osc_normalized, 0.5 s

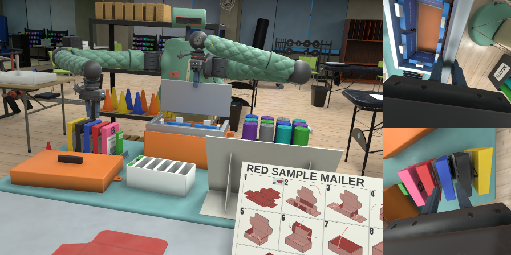R 794 -178 193, 0 0 -100, 2 -100 0, 36. L 527 231 341, 0 0 -100, -99 -13 0, 20. Camera 2077 763 586, -91 -32 -27, -34 94 5

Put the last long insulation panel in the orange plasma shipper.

[0.001, -0.002, -0.001, 0.000, 0.000, 0.000, 0.34, 0.012, 0.006, -0.102, 0.010, 0.005, -0.002, 1.00]
